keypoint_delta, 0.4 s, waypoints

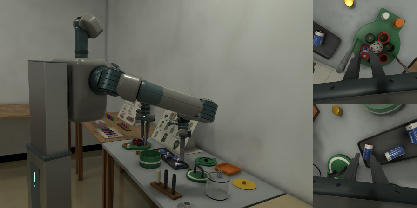R 168 532 1349, -3 96 -29, 10 29 95, 31. L -59 510 1676, 0 100 0, -92 0 40, 25. Base. Camera 1348, 1 16 99, 100 -4 0

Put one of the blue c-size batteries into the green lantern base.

R500513499500499500500499500 L500510500522500490477500510 B500500500
